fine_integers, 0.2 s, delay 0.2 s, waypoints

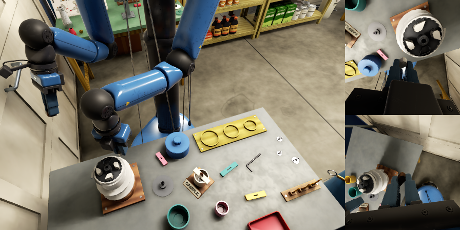R 403 -297 1134, 42 -10 -90, -60 -78 -19, 15. L 485 -80 1040, 0 1 -100, -16 -99 -1, 15. Base. Camera 779 125 1620, -60 -6 -80, -6 100 -3
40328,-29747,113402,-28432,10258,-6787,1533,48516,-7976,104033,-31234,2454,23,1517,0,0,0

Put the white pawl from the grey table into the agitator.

40381,-29793,113426,-28476,10148,-6705,955,50277,-13615,105778,-31081,4394,-19,0,69,-16,-6
